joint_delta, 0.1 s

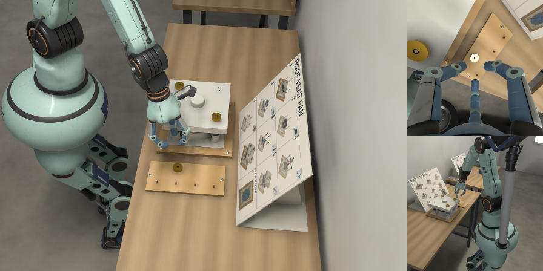R joints 52 11 128 16 22 37, 260 -335 128, 17 -19 -97, -22 -96 15, 38, tips 0 -27 147, 24 13 146, -23 14 146. Torso joints 290. Base. Camera 160 -1111 1071, 15 62 -77, 98 -22 1

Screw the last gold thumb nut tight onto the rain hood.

R507526500504469469500i500501500m500500500 B500500500
